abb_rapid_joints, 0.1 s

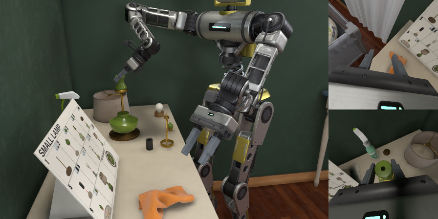R joints 109 46 -128 128 46 -92 -50, 445 -286 283, 54 -51 -67, -68 -73 0, 43. L joints 33 1 26 90 5 -81 154, 593 365 225, 68 1 -73, 2 -100 0, 50. Torso joints 460. Base. Camera 1020 807 570, -57 -75 -34, -79 61 -2
T_ROB_R: MoveAbsJ [108.9,46.5,-127.7,127.7,46.3,-92.5,-50.1], vmax, fine, tool0;
T_ROB_R: g_MoveTo 43.2;
T_ROB_L: MoveAbsJ [32.6,0.8,26.4,90.2,4.7,-81.2,154.2], vmax, fine, tool0;
T_ROB_L: g_MoveTo 50.3;
Set_torso [460.5];
Set_base [0.0,0.0,0.0];

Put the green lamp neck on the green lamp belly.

T_ROB_R: MoveAbsJ [107.2,46.0,-128.3,127.2,44.6,-92.1,-48.9], vmax, fine, tool0;
T_ROB_R: g_MoveTo 31.6;
Set_base [-0.1,0.0,0.0];
